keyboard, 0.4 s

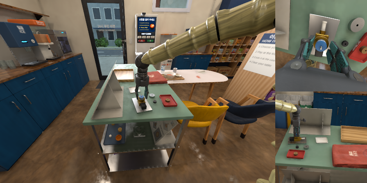R 28 354 538, 0 100 0, 99 0 15, 48. Camera 442, 0 51 86, 100 0 0

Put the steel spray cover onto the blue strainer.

> r9 x1
